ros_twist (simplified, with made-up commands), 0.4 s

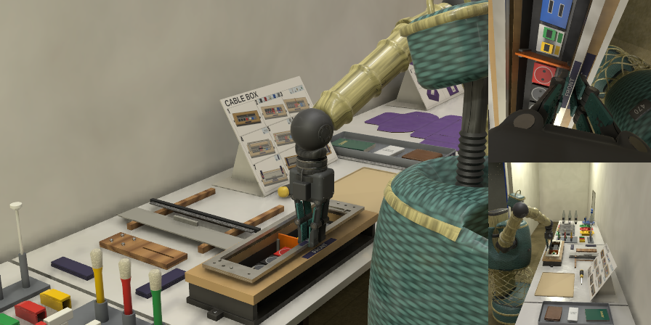R 409 25 95, -1 -1 -100, -96 -27 1, 14. Base. Camera -621 964 698, 77 -57 -30, -60 -80 -2

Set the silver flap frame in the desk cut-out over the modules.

twist: {linear: {x: 0.001, y: 0.000, z: -0.019}, angular: {x: 0.00, y: 0.00, z: 0.00}}
gripper: {position: 0.000}
cmd_vel: {linear: {x: 0.000, y: 0.000}, angular: {z: 0.000}}
